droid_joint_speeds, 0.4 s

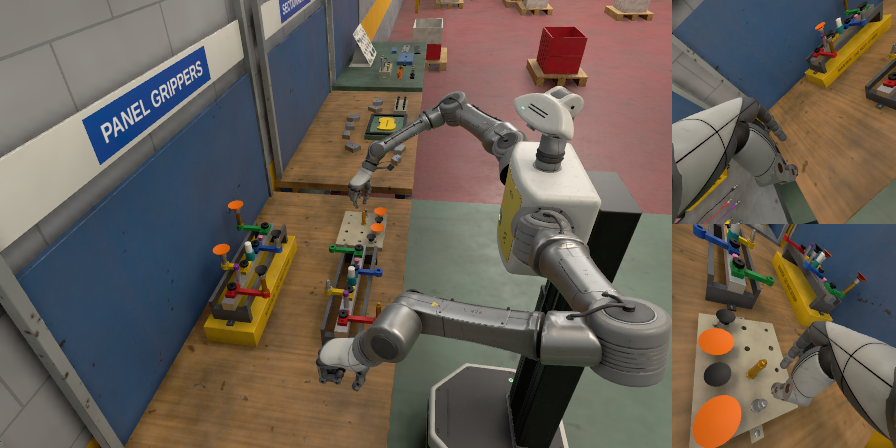R joints 58 81 -80 92 122 -34 -48, 614 -460 106, 0 0 -100, 64 77 0, 14, tips 15 29 134, 17 73 135, 6 47 79, -11 44 71. L joints 94 117 -103 121 95 -41 11, 502 550 334, 0 0 -100, -98 20 0, 26, tips 14 -21 134, 16 -80 136, 7 -47 80, -11 -44 71. Torso joints 844. Base. Camera 372 1093 1134, 18 -79 -58, -98 -19 -5

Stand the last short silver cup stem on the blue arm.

[-0.18, 0.00, 0.11, -0.16, 0.17, -0.06, -0.30, 0.86, 0.000, 0.000, 0.000, 0.000, 0.000, 0.000, 0.000, 0.000, 0.000, 0.000, 0.000, 0.000, -0.01, 0.00, -0.01, 0.00, -0.01, 0.01, 0.00, 0.75, 0.000, 0.000, 0.000, 0.000, 0.000, 0.000, 0.000, 0.000, 0.000, 0.000, 0.000, 0.000, 0.005, 0.000, 0.000, 0.000]
